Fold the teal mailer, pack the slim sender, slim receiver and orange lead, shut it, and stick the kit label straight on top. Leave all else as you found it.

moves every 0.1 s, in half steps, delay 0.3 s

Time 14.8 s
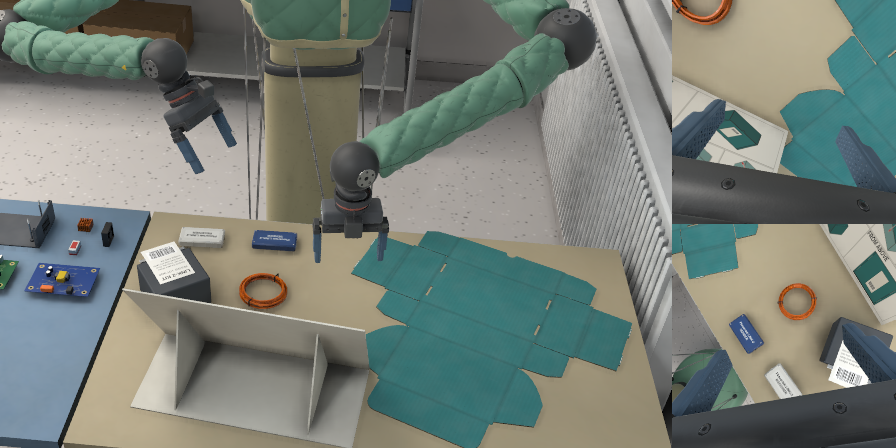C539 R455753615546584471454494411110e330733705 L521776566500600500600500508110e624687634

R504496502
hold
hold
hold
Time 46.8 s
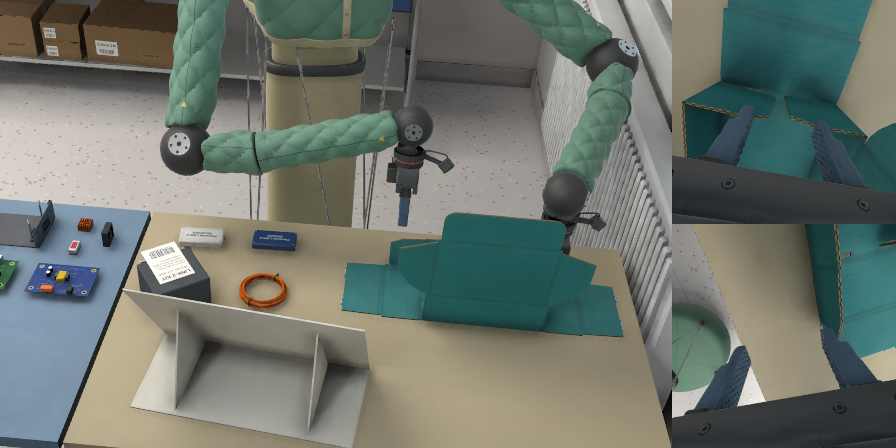C539 R554802632498598479489479403070e432771651 L626803585500600499489499401058e675736701

R488538499498498500500
R479576492494498501500
R479576474
R488546455
R501516446506498497500
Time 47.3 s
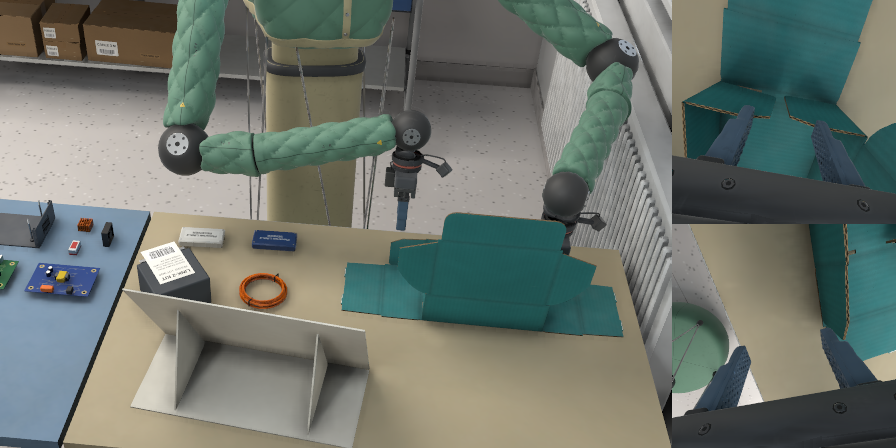C539 R553808631497598478490478403070e431772652 L626803584500600499489499401058e675736701

R517492444514498497500
R537476448524500498500
R558468458528500497500
R578470471522500496500
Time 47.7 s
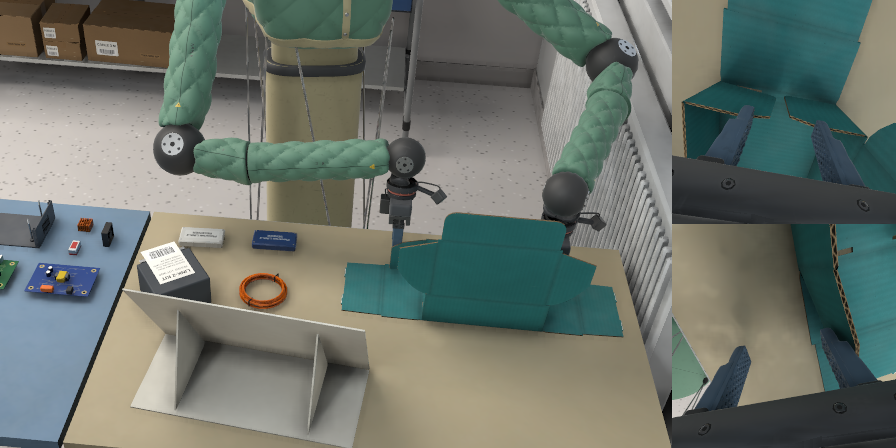C539 R552816621498598480490480402070e428773653 L626803584501600499489499401058e675736701

R587480482516500499460
R566490492506500499460
R544492494500500498460e547484490
R530496495
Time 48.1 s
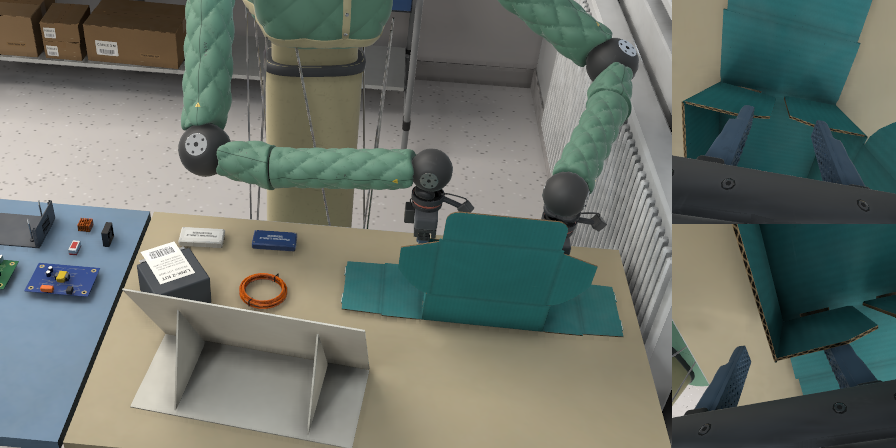C539 R566811613500600498490498401070e443769648 L626803584501600499489499401058e675736701

R526498496500500500475
R518498500
hold
hold
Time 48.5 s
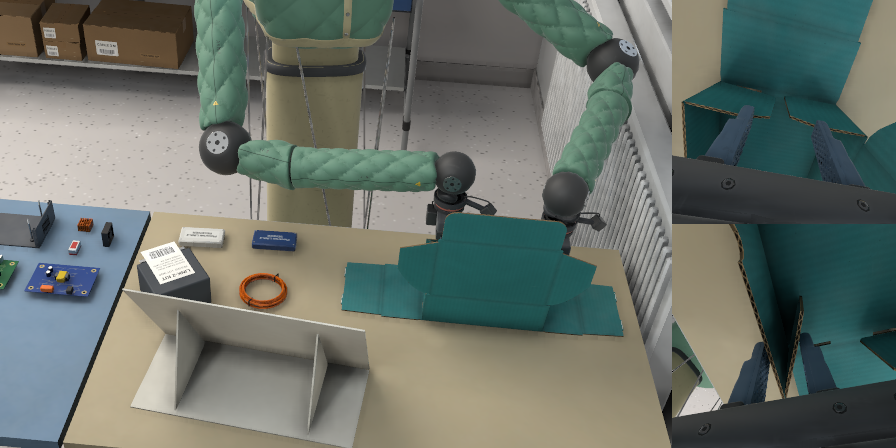C539 R576810611500600500490500401024e454766646 L626803584500600499489499401058e675736701

R498498500500500498485
hold
hold
hold
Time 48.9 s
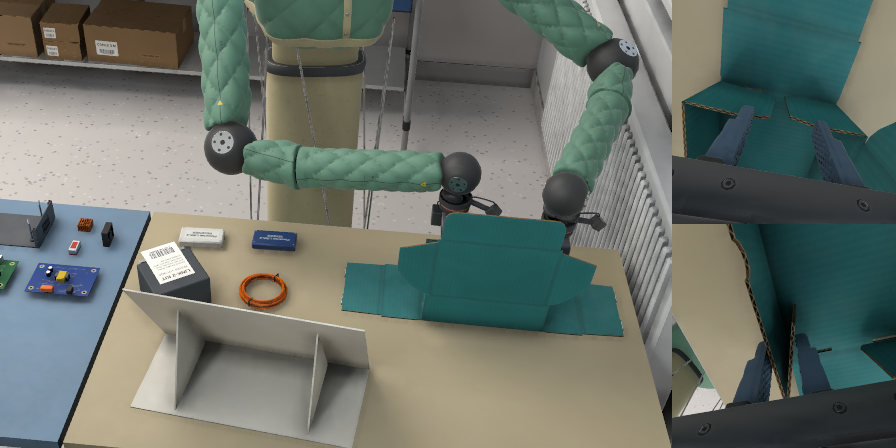C539 R578810611500600500490500401015e457766646 L626803584500600499489499401058e675736701

R496498504502498500497
L498524504
hold
hold
hold
